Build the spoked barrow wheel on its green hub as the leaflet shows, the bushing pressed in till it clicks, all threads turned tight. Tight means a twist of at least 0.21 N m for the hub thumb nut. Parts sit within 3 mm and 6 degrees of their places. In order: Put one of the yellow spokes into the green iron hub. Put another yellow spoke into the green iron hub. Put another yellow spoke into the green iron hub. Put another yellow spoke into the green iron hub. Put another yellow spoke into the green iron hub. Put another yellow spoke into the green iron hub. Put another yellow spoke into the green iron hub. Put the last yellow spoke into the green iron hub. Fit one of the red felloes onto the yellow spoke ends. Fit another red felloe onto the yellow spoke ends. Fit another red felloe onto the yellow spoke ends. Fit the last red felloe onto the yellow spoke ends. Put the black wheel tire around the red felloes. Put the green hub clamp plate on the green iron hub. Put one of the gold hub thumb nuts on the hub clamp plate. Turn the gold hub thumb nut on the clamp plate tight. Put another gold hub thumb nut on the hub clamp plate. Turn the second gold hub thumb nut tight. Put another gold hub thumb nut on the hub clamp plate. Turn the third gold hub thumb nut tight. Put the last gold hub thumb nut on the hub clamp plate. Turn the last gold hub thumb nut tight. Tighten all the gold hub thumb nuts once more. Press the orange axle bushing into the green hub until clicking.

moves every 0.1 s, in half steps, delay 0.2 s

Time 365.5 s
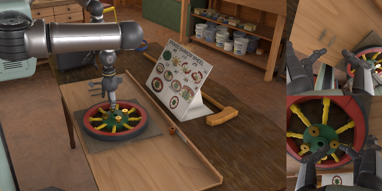C530 R461683552500600500469500595026t500478644i523589640m500521646r477588641e487580491 L443666613500600499581499441040t500529645i523397629m500472646r477397629e389558649

R502498484498450499500i500509493r500508494
R506498477497430500500i500506495m500502500e503476495
R509498474497416500500t500499500i500503497r500505496
R508498471497412500500t500499500i500503497r500506495
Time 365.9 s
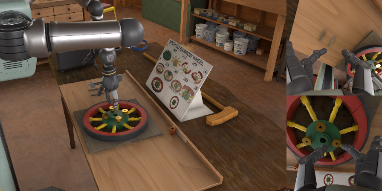C530 R462682549500600500437500578037t500472645i523600632m500526646r477597634e488576489 L443666613500600499581499441040t500529645i523397629m500472646r477397629e389558649

R508498471497408500500i500503497
R507500473497406500500i500504496e503472490
R510500473497406500500e501470491
R510498473497408500500e503470485
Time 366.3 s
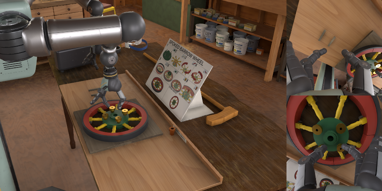C530 R464682544500600500402500520038t500471645i523599632m500527646r477602630e489571486 L444666613500600499581499441040t500529645i523397629m500472646r477397629e389558649

R508498471499408502500
R508498471497406500500
R508498471497408500500
R507498473497408500500
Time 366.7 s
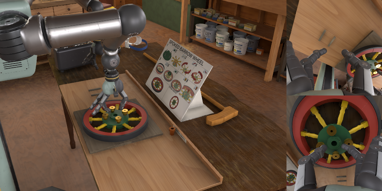C530 R467682538500600500412500452038t500471645i523600632m500527646r477602630e489565483 L444666613500600499581499441040t500529645i523397629m500472646r477397629e389558649

R507498473497408500500e505494476
R509500474497408500500e506500475
R506510477497420500500e507518476
R506520482499436502500e505522486
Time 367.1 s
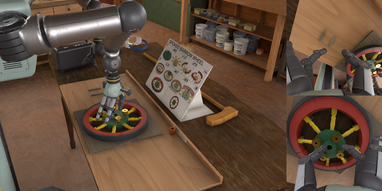C530 R468682533500600500463500407038t500471645i523600632m500527646r477602630e490563479 L443666613500600499581499441040t500529645i523397629m500472646r477397629e389558649

R502526487499458502500e503520495
R500526493500478500500e503528495
R500518497501492498500e504532491
R500506497e503526490
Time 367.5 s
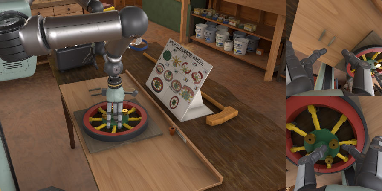C530 R469687530500600500497500400038t500471645i523600632m500527646r477602630e491568477 L444666613500600499581499441040t500529645i523397629m500472646r477397629e389558649

R500500497500500500500
hold
hold
hold
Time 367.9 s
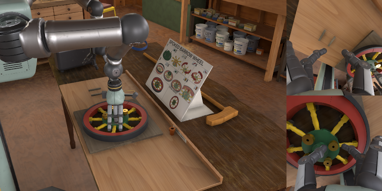C530 R470688530500600500497500400038t500471645i523600632m500527646r477602630e491571475 L444665612500600499581499441040t500529645i523397629m500472646r477397629e389558649

R502498501t500501500i500503497m500499500
R506498502t500503500m500497500
Rt500507499i500501499m500490498r500498502
Rt500501500i500503497m500499500r500500499
Rt500499500i500504496m500502501
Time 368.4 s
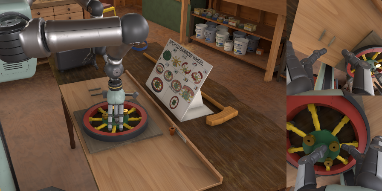C530 R471688531500600500497500400035t500473645i523599632m500526646r477602630e491571475 L444666613500600499581499441040t500529645i523397629m500472646r477397629e389558649

Ri500504496r500502498
Rr500504496
Rr500504496
Rt500501500m500498500r500503497
